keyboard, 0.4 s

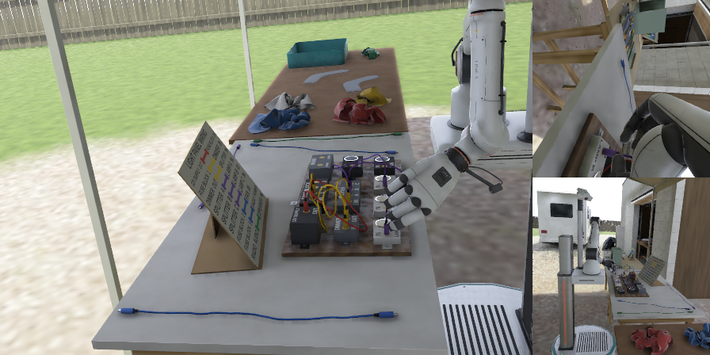R 235 618 1227, -67 64 38, -50 -1 -87, 10, tips 25 44 154, 25 89 157, 9 61 105, -14 58 93, -30 56 84. Base. Camera 687, -4 36 93, 99 11 0

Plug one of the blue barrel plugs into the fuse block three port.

> d24 r69 s9 k11 e3 l3 x1 little 1 -1 1
